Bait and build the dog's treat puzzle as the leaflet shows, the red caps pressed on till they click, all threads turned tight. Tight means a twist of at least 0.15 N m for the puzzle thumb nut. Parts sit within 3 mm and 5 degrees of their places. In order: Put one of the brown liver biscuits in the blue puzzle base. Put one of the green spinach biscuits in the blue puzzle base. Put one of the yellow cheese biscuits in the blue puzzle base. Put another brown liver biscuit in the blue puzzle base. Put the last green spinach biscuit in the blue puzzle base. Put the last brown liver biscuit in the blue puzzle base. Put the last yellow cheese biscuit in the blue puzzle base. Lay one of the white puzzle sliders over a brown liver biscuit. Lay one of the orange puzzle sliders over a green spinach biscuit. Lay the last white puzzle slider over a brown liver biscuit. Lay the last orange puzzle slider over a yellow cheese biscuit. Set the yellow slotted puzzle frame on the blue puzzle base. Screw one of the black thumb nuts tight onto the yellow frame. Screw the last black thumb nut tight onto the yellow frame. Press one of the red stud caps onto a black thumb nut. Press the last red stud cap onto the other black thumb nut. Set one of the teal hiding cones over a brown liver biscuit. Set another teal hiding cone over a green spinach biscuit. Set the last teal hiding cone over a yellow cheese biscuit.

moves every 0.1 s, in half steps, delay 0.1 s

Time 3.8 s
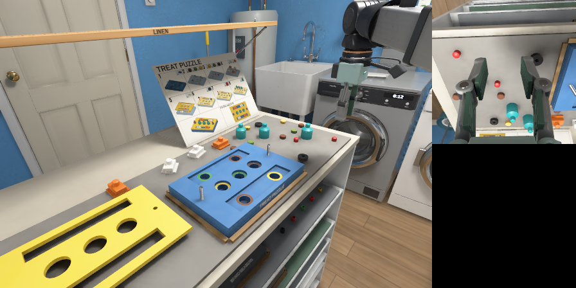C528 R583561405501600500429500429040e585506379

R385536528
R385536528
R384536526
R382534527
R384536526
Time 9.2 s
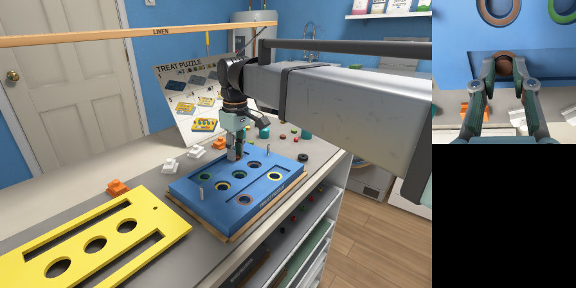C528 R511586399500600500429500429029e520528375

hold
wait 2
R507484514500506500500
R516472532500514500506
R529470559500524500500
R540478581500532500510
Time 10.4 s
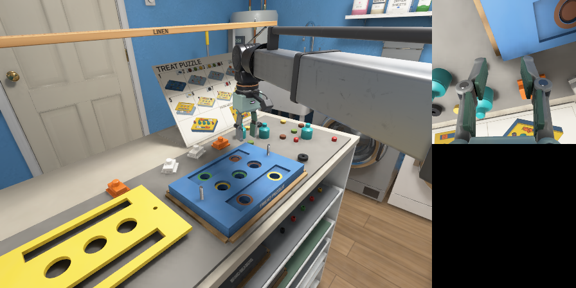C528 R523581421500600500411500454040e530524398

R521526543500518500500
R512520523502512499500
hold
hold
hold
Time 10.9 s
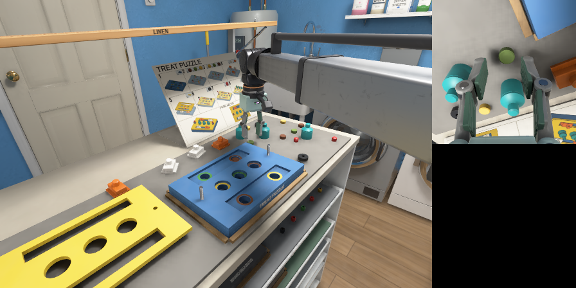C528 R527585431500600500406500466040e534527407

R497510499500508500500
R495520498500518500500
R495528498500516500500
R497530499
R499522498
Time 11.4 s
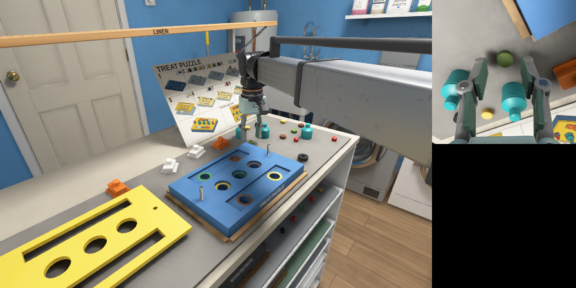C528 R527588431500600500404500473040e533530406

R500514500
hold
hold
R500500500500500500480
hold
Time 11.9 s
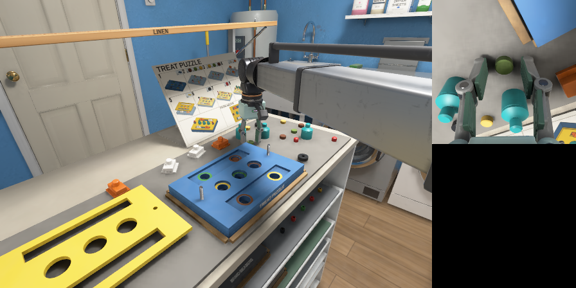C528 R526591431500600500403500474040e533533406

hold
hold
hold
hold
R498474496500496500500
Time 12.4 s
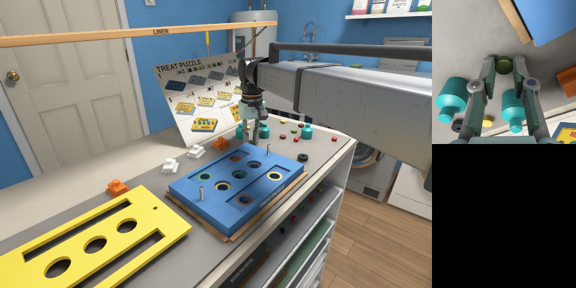C528 R526591431500600500403500474021e533533406

R492450488500492500500
R477432467500484500500
R461434444500480500500
R447448424500476500500
R439464409500476500500
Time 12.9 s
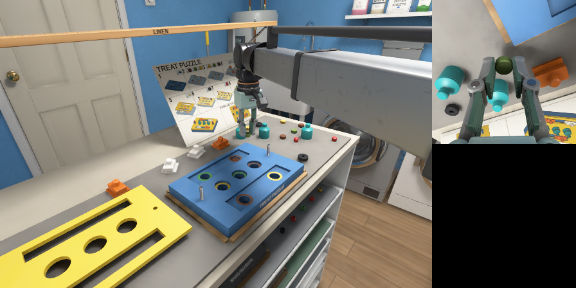C528 R522579424500600500407500464021e530524401

R435482405500474500500
R434492403498474501500
R434500403498476501500
R434502403498476501500
R431504402500476500500
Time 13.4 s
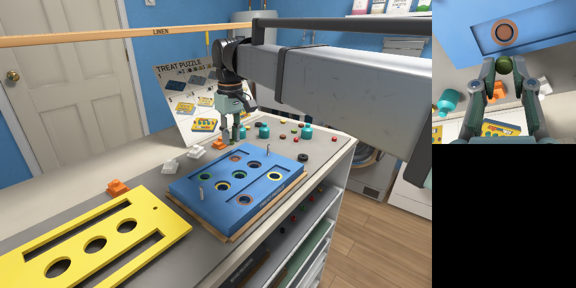C528 R505576400500600500416500445021e515520377

R435506405500476500500
R439508414500478500500
R447510424498480501500
R459514440498484501500
R470516457500488500500
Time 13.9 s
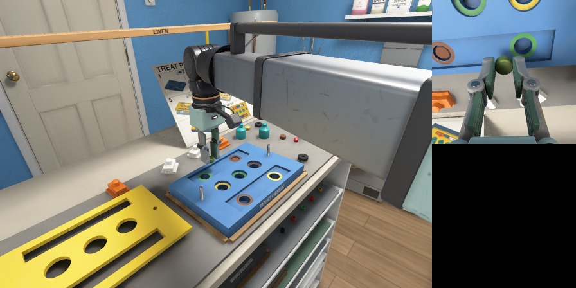C528 R493578382500600500426500432021e506521361

R484512477
hold
hold
R500500500498500501500
hold
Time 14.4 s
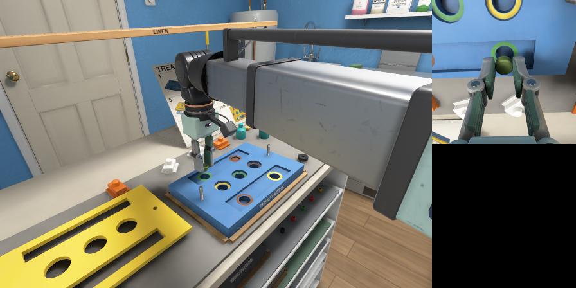C528 R490579377500600500429500430021e503523356

hold
R500516500
R500530500
R500534500
R500528500
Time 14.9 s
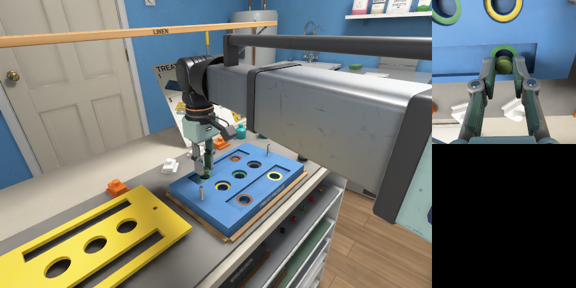C528 R490583377500600500429500430021e503525356

R499516498
R500510500500500500509
hold
R500502500
hold
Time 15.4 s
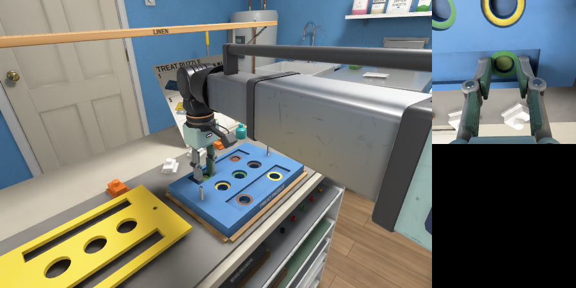C528 R490586377500600500429500430030e503528356

hold
hold
R507480514500496500500
R515460535500494500503
R529454564500492500500
R542460589500490500505
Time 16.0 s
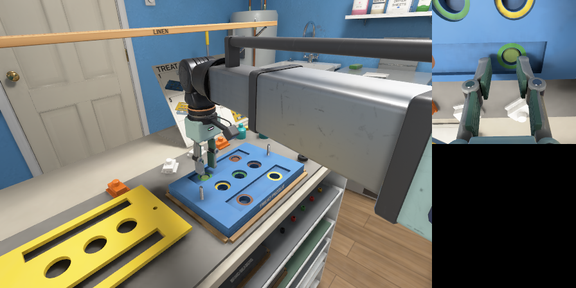C528 R492582381500600500431500428033e504526358

R550472605500488500500
R551480611500488500500
R552486613500488500500
R552490613502488499504
R554492614502488499500
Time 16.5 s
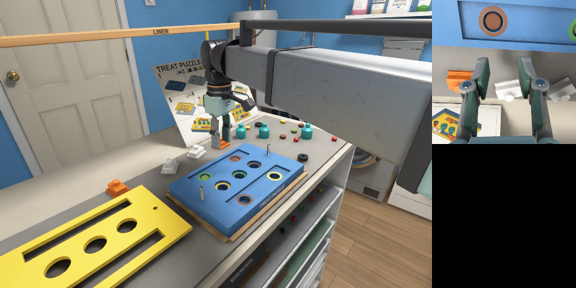C528 R503576405500600499438499422038e512520380

R553492612502488499500
R553492612500488500500
R553494612500488500500
R552494613500488500500
R552494613502488499500
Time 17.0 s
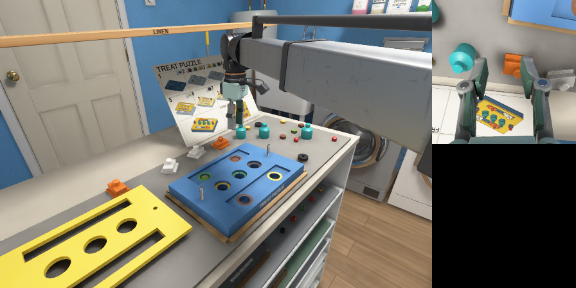C528 R515574431500600499446499416039e521518405

R552498613502488499500
R552506610502488499500
R547526599500488500500
R539544583500488500500
R526556556500490500500
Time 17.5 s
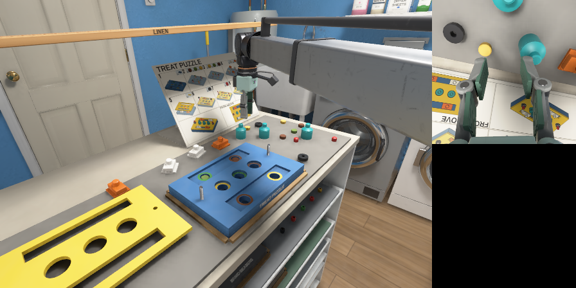C528 R526576456500600499454500411039e531519430

R515552530
R505536511502496499500
hold
hold
hold
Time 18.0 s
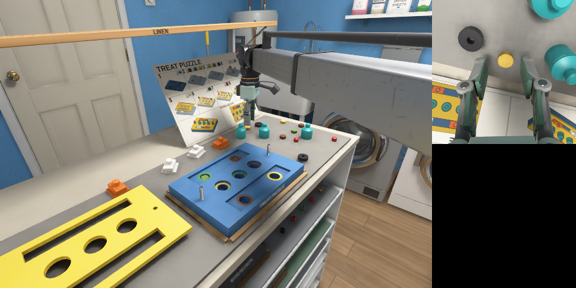C528 R529585462500600500458500409039e534528438

R494510501
R487522502
R487530502
R494528501
R500520500
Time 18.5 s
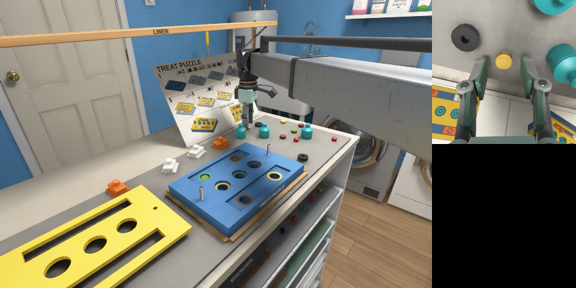C528 R527589462500600500458500409039e532531438

R500512500
R500506500
hold
R500500500500500500481
hold
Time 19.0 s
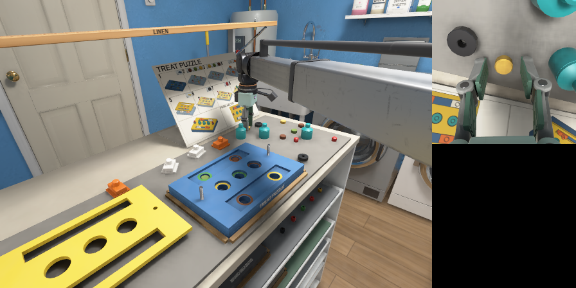C528 R527591462500600500458500409039e532533438

hold
hold
hold
hold
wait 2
R500472496500502500500
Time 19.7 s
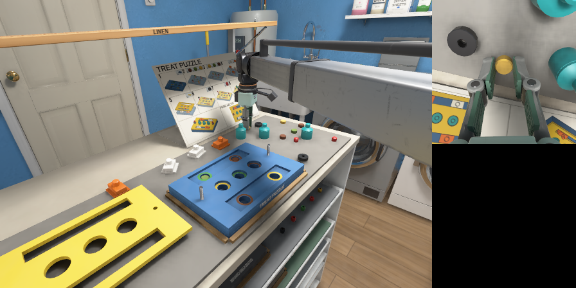C528 R527591462500600500458500409021e532533438

R501444488500506500500
R504420462500508500500
R505416437500510500500
R507428410500512500500
R509446393500512500500
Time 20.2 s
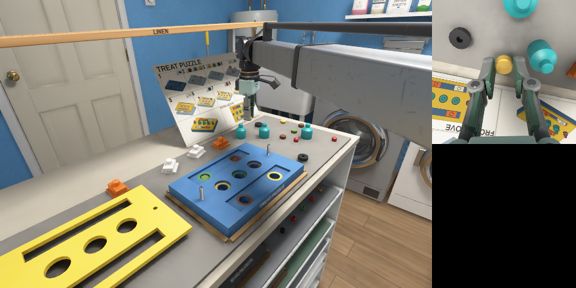C528 R528577454500600500453500412021e533522432

R510466381500512500500
R511478378500514500500
R510488377498514501500
R510494377498512501500
R509498375498512501500
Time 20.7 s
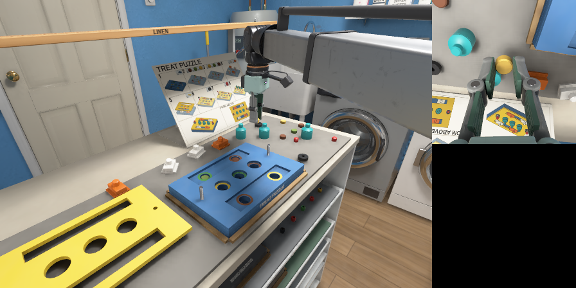C528 R530570427500600500444500417021e536515405

R509500375500512500500
R509502375500512500500
R511504374500512500500
R511506374498512501500
R510510377498512501500
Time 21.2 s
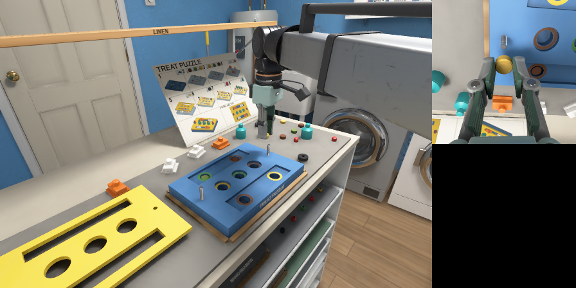C528 R533570398500600501436500423021e539515376

R508520389500512500500
R507532407499510498500
R504540436499508498500
R504542462498506501500
R501530484
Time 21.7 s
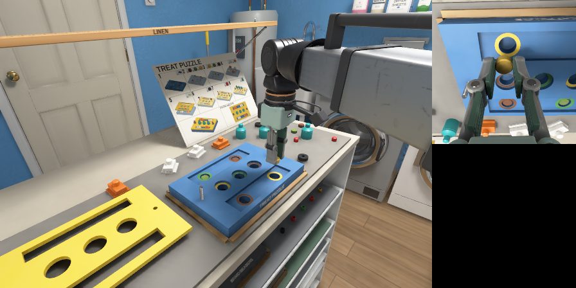C528 R534577376500600500430501428021e541520353

R502514495500502500500
hold
hold
R499516503
R499530503
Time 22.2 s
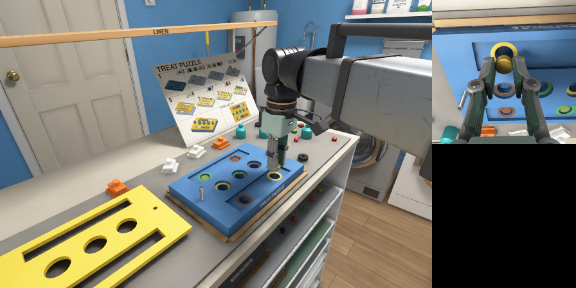C528 R535579375500600500429500429021e542523351

R499536503
R500528500
R500516500
R500510500500500500509
hold
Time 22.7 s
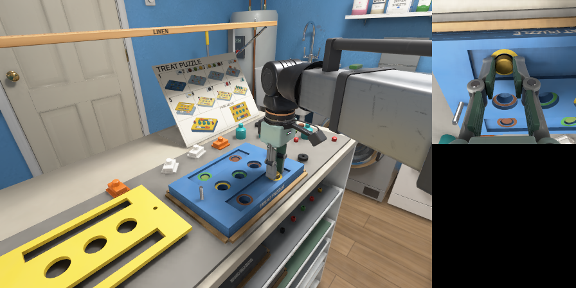C528 R534586375500600500429500429021e542528351

hold
hold
hold
hold
R502472508
R507446519500500500503
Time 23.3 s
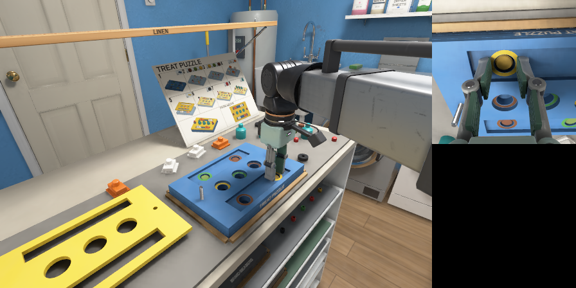C528 R535585376500600500429500429030e542527352

R517434547
R528440575500500500506
R535458601
R540476612500500500503
R542492616
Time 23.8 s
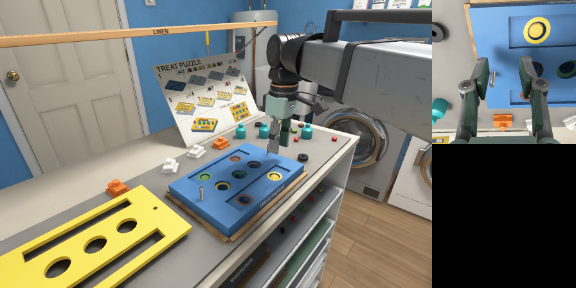C528 R540573390500600500429500429039e545518363

R543500617500500500500
R543506617
R543510617
R542514616
R541518614
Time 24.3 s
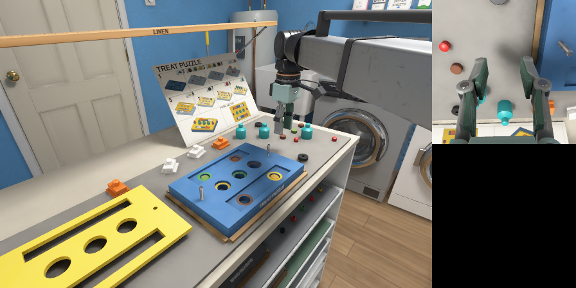C528 R550574420500600500429500429039e554518396

R537528607
R534538595
R524546566
R515546539
R506534517
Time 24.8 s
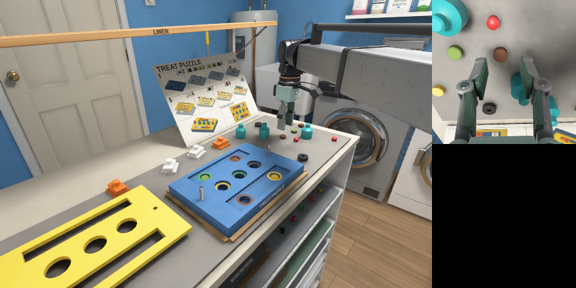C528 R557583439500600500429500429039e560526414

R503516505
hold
hold
hold
R496512502
R492522502
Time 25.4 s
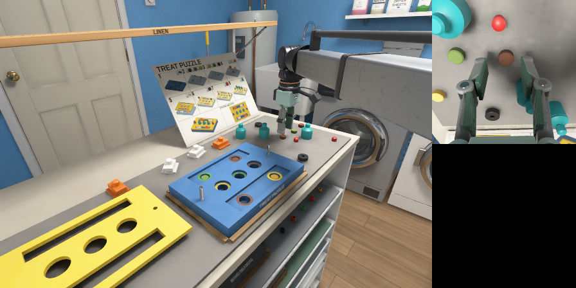C528 R557585440500600500429500429039e560528415

R492530502
R496526500
R500520500
R500512500
hold
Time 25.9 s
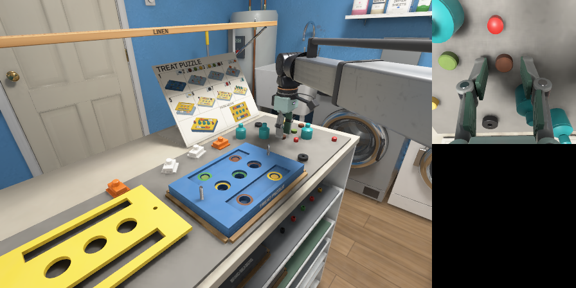C528 R556590440500600500429500429039e559532415

hold
R500500500500500500481
hold
hold
hold
hold
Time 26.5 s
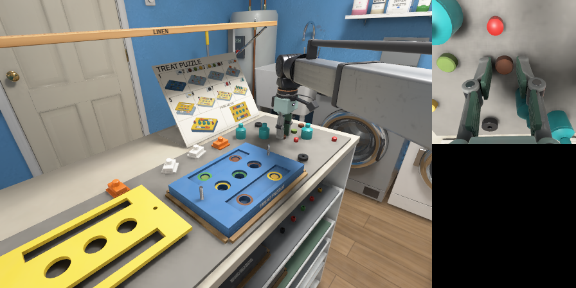C528 R556591440500600500429500429021e559533415

hold
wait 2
R497474495
R492446484
R480428461
R468430435
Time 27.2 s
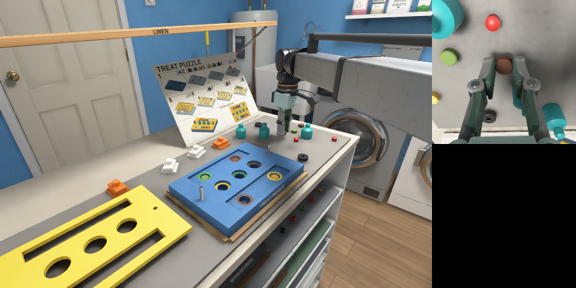C528 R555585438500600500429500429021e559529414

R455440413
R450454400
R448466394
R447476392
R447482392
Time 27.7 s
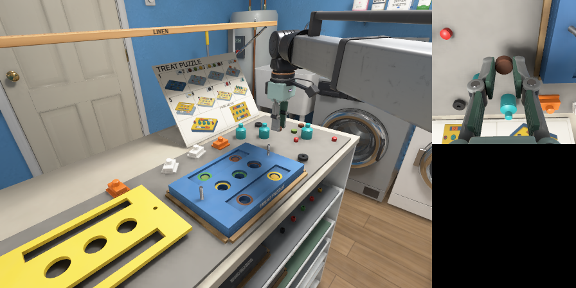C528 R545573417500600500429500429021e550518395

R444486392
R444488392
R444490392
R446492391
R446492391
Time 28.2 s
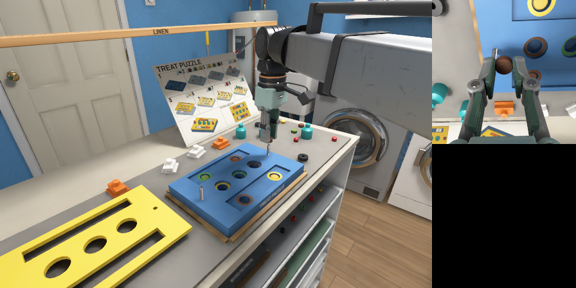C528 R532570392500600501429501429021e540515370

R445492389
R446492391
R446498391
R448508394
R453526410
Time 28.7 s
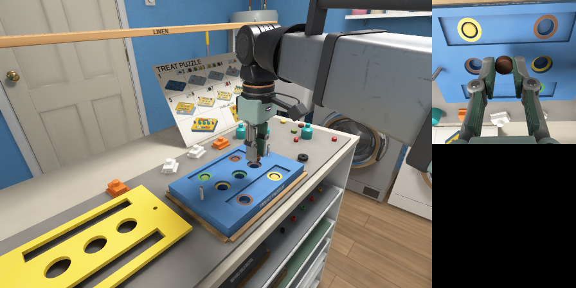C528 R520569367500600501429501429021e530514346

R463544429
R478552455
R488550475
R496532491
hold
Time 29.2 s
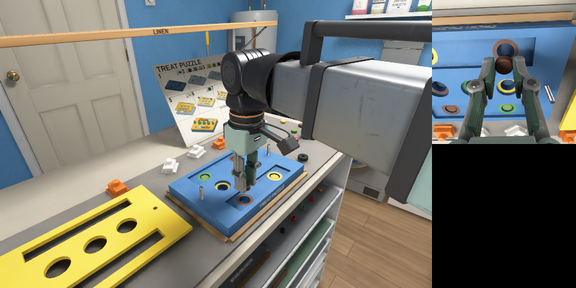C528 R513579354500600500429500429021e525521332

R500502500
hold
hold
R500516500
R500530500
R500534500
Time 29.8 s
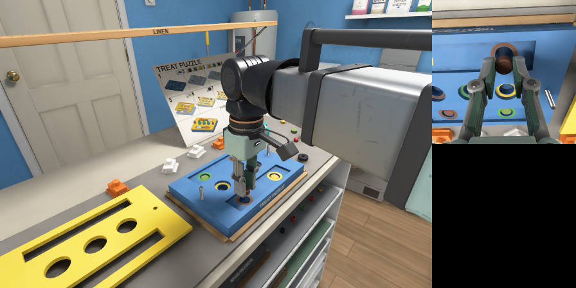C528 R513581354500600500429500429021e525523332

R500528500
R500516500
R500510500500500500509
hold
hold
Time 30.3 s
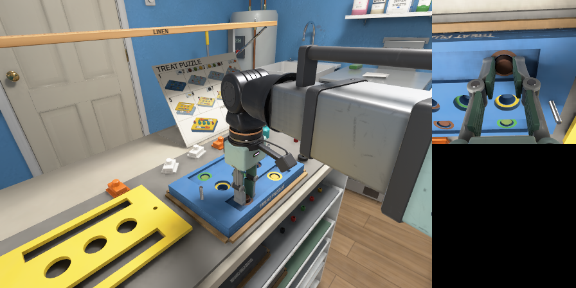C528 R513586354500600500429500429021e525528332

hold
hold
hold
R504474507
R511448517
R526432543500500500503
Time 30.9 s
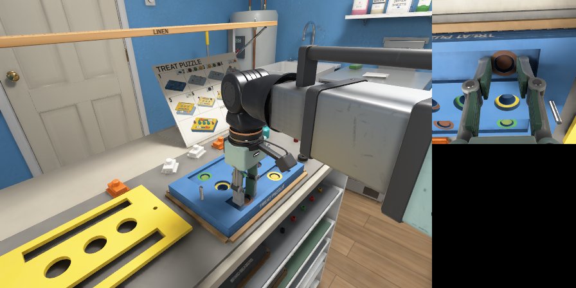C528 R513585354500600500429500429030e525527332

R541436569500500500504
R552452592
R560468602500500500505
R564482607
R566490606
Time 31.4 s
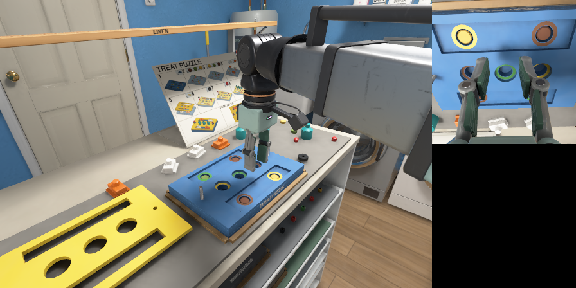C528 R523572370500600500429500429036e532517347

R564496607
R564500607500500500504
R565502608
R565502608
R564502607
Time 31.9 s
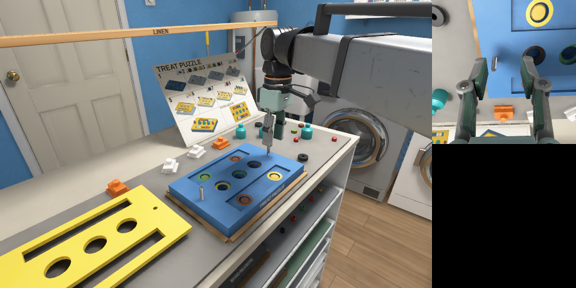C528 R537571395499600499429499429040e544515371

R564502607
R564504607
R565502608
R565502608
R564504607
